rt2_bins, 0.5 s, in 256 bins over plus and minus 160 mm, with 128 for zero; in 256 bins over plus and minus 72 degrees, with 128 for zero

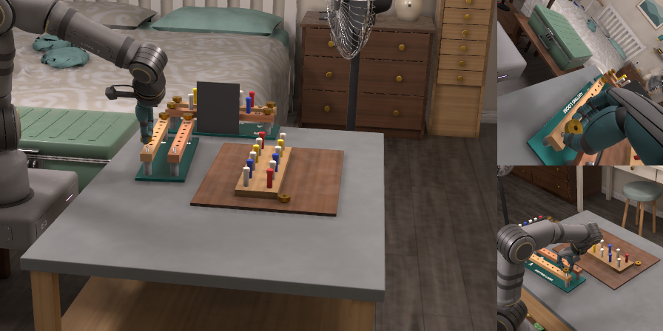R 369 87 98, -1 0 -100, -22 98 0, 19, tips 13 24 104, 18 56 105, 3 55 105. Base. Camera 834 -1588 662, -13 93 -34, 99 15 2

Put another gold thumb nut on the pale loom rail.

0 130 128 121 128 128 128 242 128 128 128 128 128 128 128 128 128 128 128 128
